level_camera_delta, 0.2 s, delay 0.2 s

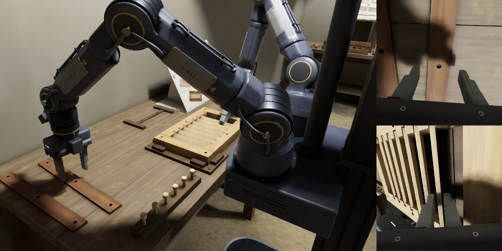R 153 471 1006, -39 71 -59, 39 71 59, 13. L -314 472 647, 0 100 0, 60 0 80, 60. Base. Camera 1338, 1 44 90, 100 -2 0

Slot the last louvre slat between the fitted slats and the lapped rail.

R530469544502500498508 L500500500 B500500500
